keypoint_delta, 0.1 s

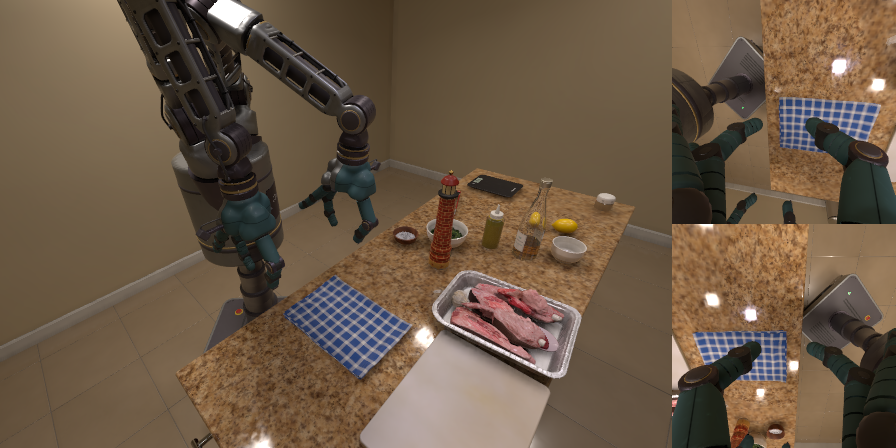R -239 558 667, 0 100 -1, -70 1 71, 79, tips 0 -55 232, 37 164 207, 0 53 235, -37 164 206. L -4 539 831, -12 99 12, 69 17 -70, 75, tips 0 53 232, 37 -164 206, 0 -50 235, -37 -159 211. Camera 1679, -3 53 84, 100 6 0

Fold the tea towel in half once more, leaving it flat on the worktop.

R500497497501500498495498504t500500500i500500500m500500500r500500500 L501500501503501497497499503t500500500i500501500m500500500r500494494
